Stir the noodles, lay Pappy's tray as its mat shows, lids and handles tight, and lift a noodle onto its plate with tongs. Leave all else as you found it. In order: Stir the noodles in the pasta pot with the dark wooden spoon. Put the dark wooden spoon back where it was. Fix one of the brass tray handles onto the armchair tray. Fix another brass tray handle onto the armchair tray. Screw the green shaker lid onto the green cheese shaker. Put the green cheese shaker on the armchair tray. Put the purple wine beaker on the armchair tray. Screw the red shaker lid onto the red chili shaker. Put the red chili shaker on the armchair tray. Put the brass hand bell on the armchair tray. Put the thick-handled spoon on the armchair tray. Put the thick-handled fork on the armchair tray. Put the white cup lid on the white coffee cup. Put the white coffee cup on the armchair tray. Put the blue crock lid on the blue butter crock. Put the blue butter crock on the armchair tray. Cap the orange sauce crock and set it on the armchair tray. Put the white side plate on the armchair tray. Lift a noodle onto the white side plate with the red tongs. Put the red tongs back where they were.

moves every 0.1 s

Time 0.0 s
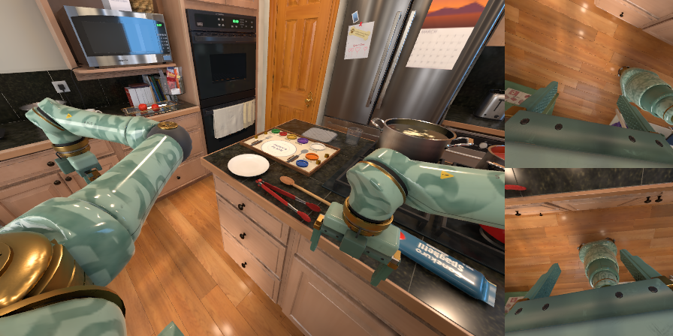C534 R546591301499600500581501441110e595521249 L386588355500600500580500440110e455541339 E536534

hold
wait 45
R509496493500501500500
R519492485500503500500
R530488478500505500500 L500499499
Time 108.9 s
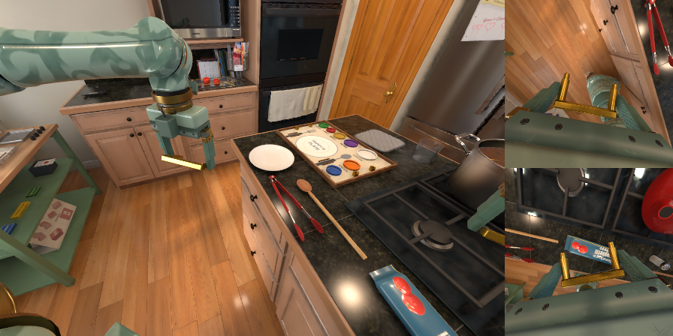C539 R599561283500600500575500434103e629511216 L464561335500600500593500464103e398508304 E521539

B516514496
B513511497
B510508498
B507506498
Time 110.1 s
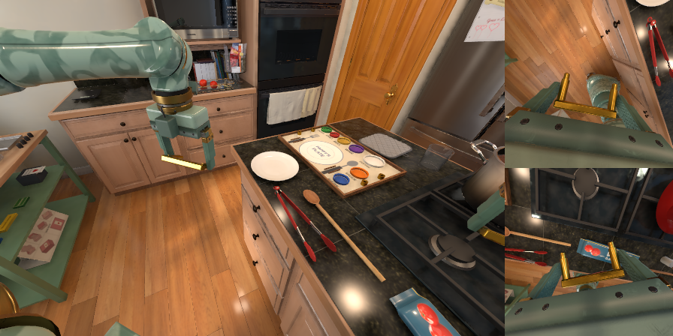C539 R599561283500600500575500434103e629511217 L464561335500600500593500464103e398508305 E521539

B521523494
B523526494
B526528493
B528529493
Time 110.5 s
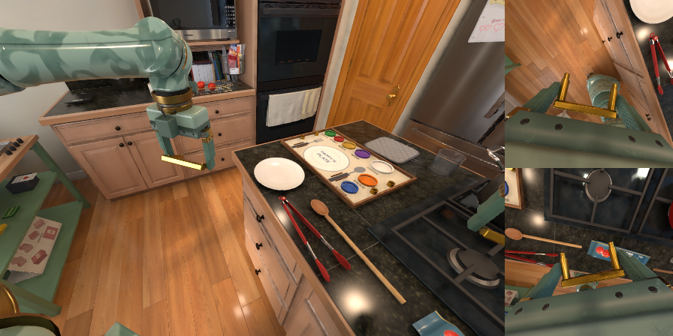C539 R599561283500600500575500434103e630511215 L464561335500600500593500464103e399508302 E521539

B528530492
B529531492
B529532492
B530532492
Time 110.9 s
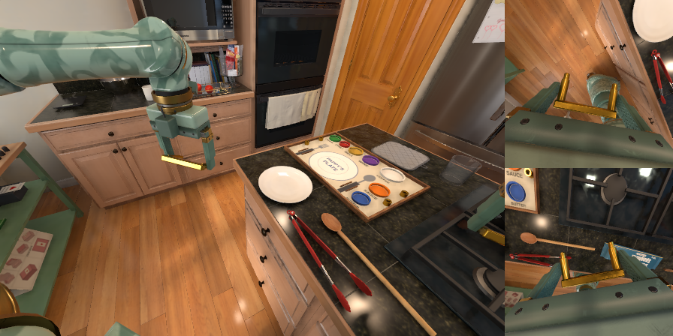C539 R599561283500600500575500434103e630511215 L464561335500600500593500464103e398508302 E521539

B529532492
B529531492
B528529492
B526527492
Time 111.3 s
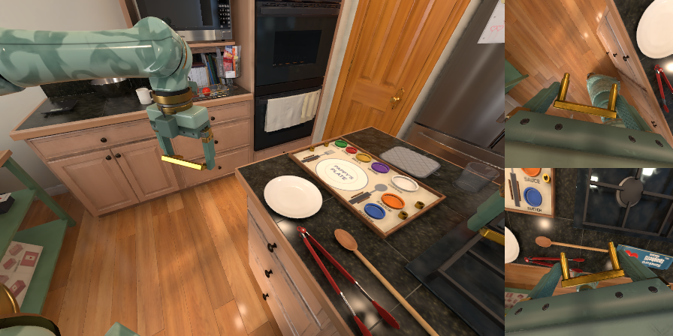C539 R599561283500600500575500434103e629511217 L464561335500600500593500464103e398508304 E521539

B523526493
B521524494
B519520495
B516517496
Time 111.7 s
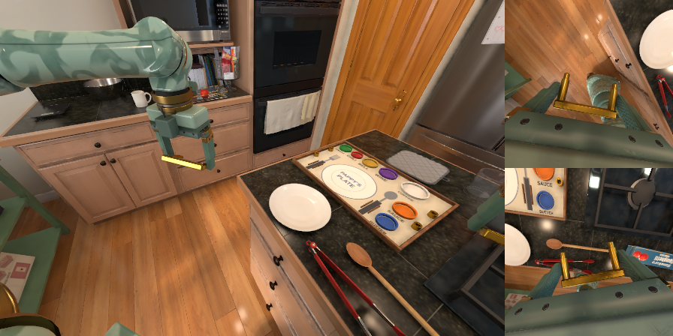C539 R600561283500600500575500434103e630511215 L464561335500600500593500464103e399508303 E521539

B513514497
B510511497
B507507498
hold
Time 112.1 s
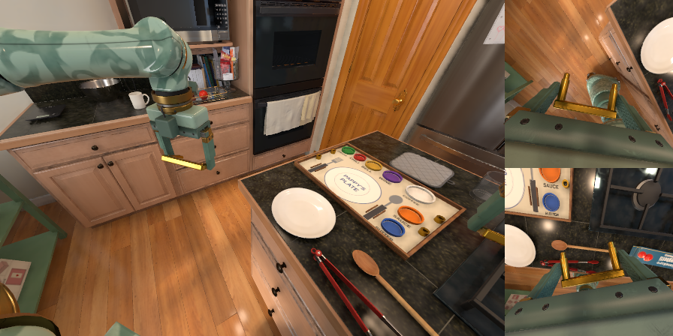C539 R599561283500600500575500434103e629511216 L464561335500600500593500464103e398508304 E521539

hold
hold
hold
hold
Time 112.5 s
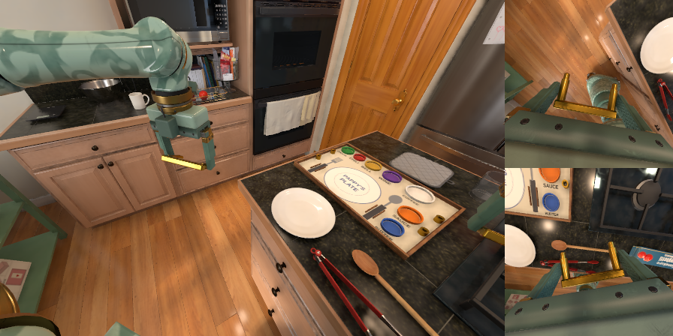C539 R599561283500600500575500434103e629511217 L464561335500600500593500464103e398508304 E521539

hold
E498500
E483500
E456500
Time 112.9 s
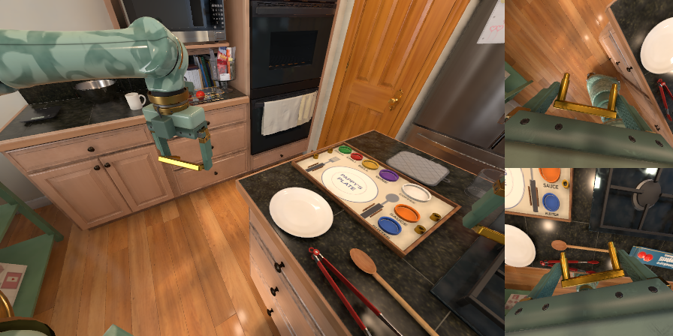C539 R598561286500600500577500437103e629511221 L461561334500600500594500467103e395508301 E519539

E427500
E410500
E417500
E443500
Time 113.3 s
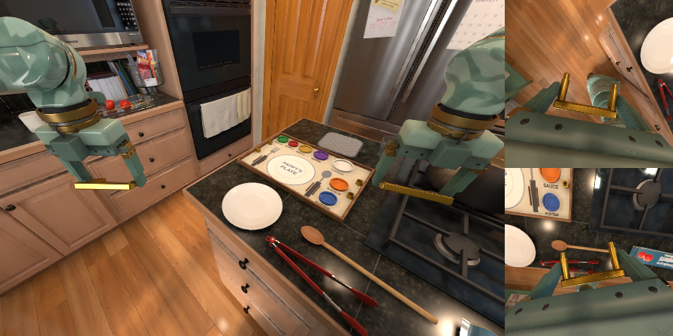C539 R572561315500600500594500466103e624511264 L427561315500600500600500500103e376508262 E499539

hold
hold
hold
hold
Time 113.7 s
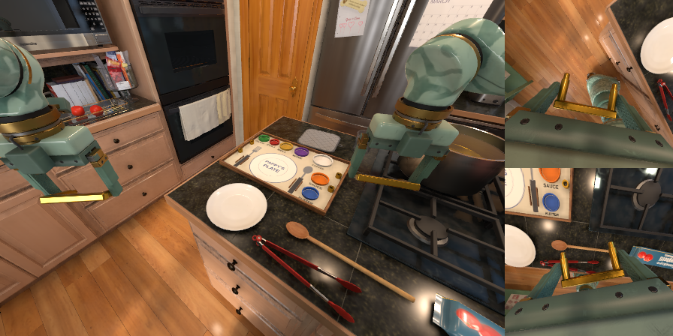C539 R566561320500600500596500472103e621511272 L421561310500600500600500507103e374508254 E496539

hold
hold
R501503503499504502500
R502507508498508505500
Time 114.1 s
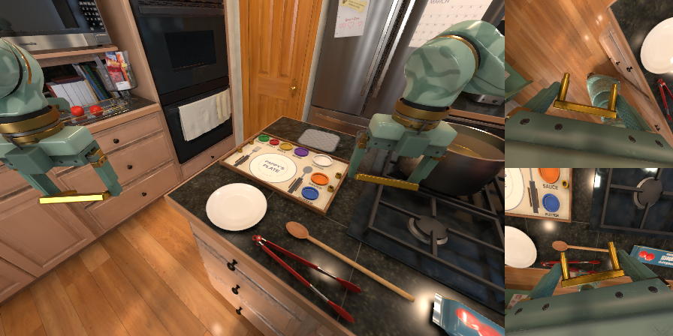C539 R566562321498600499595502469103e621512273 L421561310500600500600500507103e374508254 E496539

R502511512498512508500
R503513515497515510500
R503514516497516510500
R503513516497516510500
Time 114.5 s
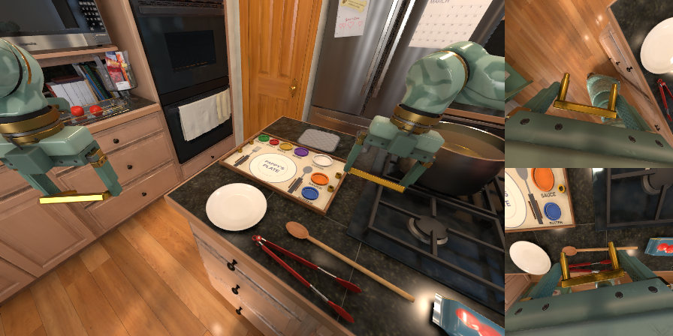C539 R567568327484599496585512450103e622517273 L421561309500600500600500507103e374508254 E496539

R502513516497516510500
R503513516497516510500
R503513516497516510500
R503513517497516511500
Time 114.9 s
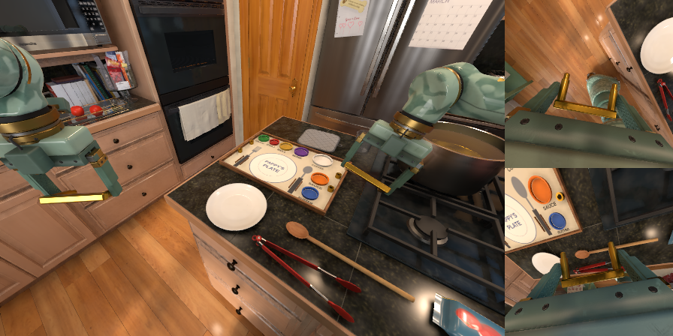C539 R568573334468595497569521430103e623522274 L421561309500600500600500507103e374508254 E496539

R503514517497516511500
R503513517498516510500
R503513517497516510500
R503513518497516510500
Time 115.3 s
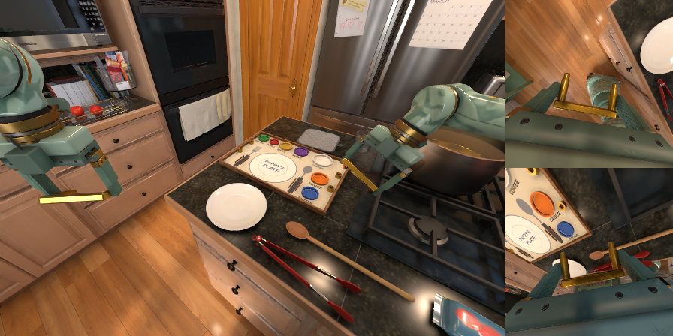C539 R569579342454589501547526416103e624528275 L421561310500600500600500507103e374508254 E496539

R503513518497516510500
R503513518497516510500
R503512517497516510500
R504512517497516510500
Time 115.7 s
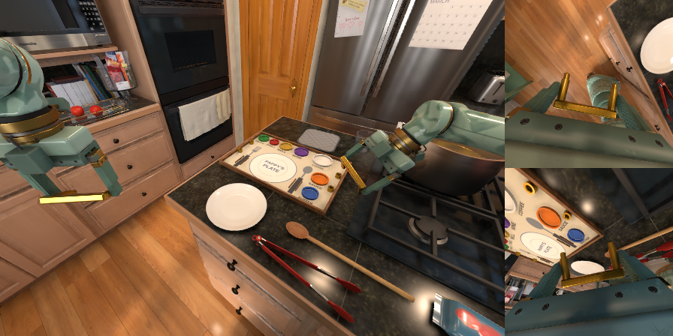C539 R570585350443581509522526406103e624533276 L421561309500600500600500507103e374508254 E496539

R504512518498516510500
R504513518498516510500
R504513519497516510500
R504512519497516510500
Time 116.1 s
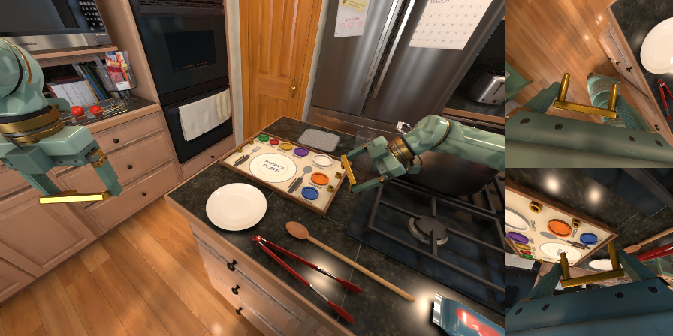C539 R572590358434573520496523403103e623538277 L421561310500600500600500507103e374508254 E496539

R504512519497516511500e497509504
R505512518497516511500
R505512518497517510500
R505512518497517510500
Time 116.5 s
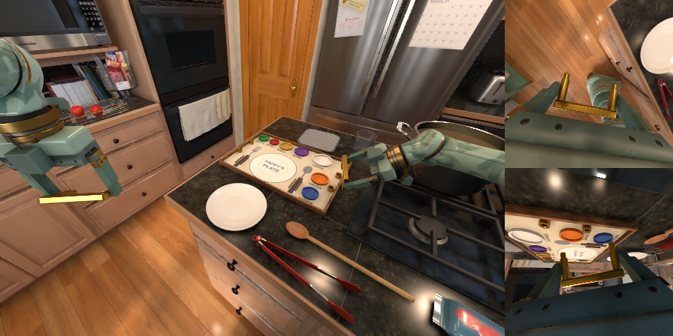C539 R574595366430564533470515406103e622542278 L421561309500600500600500507103e374508254 E496539

R505512519497516510500
R505513519497516510500
R505512518497515509500
R505510516498514509500
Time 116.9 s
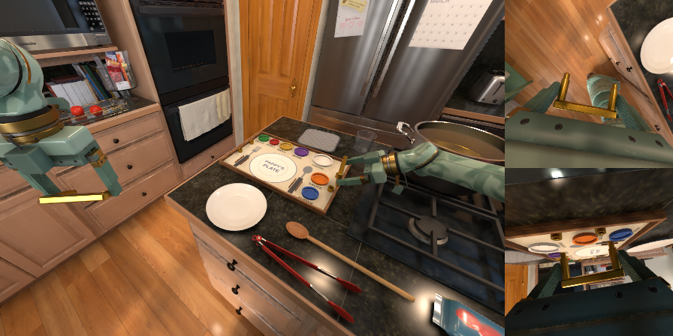C539 R576600373430556544451506413103e620548280 L421561309500600500600500507103e374508254 E496539

R504508512499511507500
R502506508499508504500
hold
R500500501500501501500
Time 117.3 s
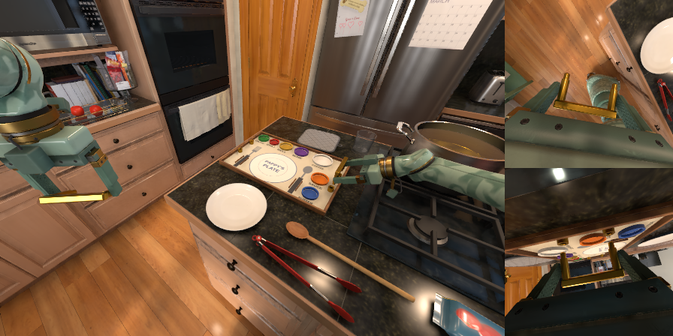C539 R577603377432553551440501420103e619551280 L421561309500600500600500507103e374508254 E496539

hold
R500499499
hold
hold
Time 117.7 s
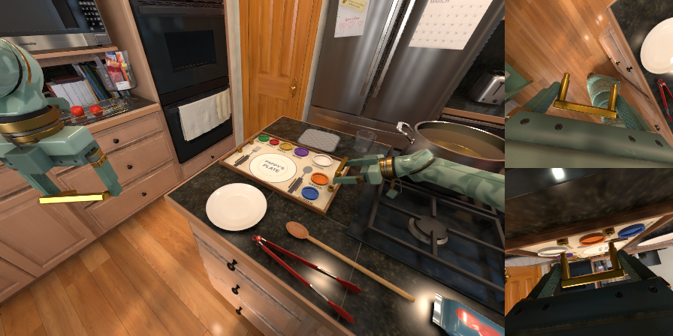C539 R577603377431552551440500420103e619551280 L421561309500600500600500507103e374508254 E496539

hold
R499504500
R497508500500500501500
R497510500
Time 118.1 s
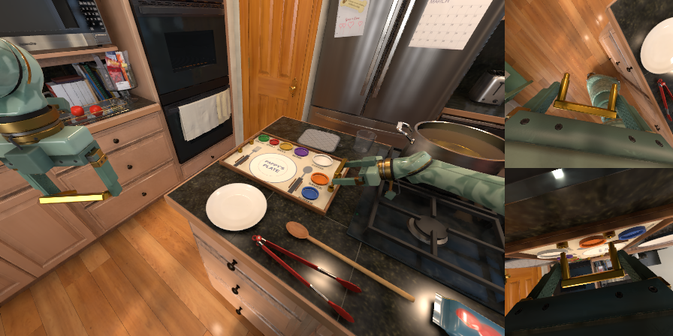C539 R577605377431552551440500420103e618552281 L421561309500600500600500507103e374508254 E496539

R498509500
R500507500
R501507499
R500507499
